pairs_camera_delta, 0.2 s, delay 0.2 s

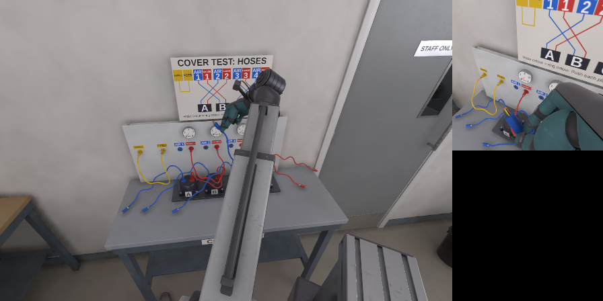R -11 -81 735, -49 84 24, -28 -41 86, 0, tips 17 45 123, 16 61 122, 6 34 73, -8 29 63, -16 29 72. Base. Head -64 35. Camera 1696, 0 -82 -58

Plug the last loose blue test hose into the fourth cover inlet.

position x=+70 y=-5 z=+0 rotation rx=-0.5 ry=+0.3 rz=-0.3 thumb thumb_x=+1 thumb_y=+20 thumb_z=-10 index index_x=+3 index_y=-17 index_z=-5 middle middle_x=+1 middle_y=-1 middle_z=-2 ring ring_x=+0 ring_y=+0 ring_z=+0 little little_x=+2 little_y=+0 little_z=-1
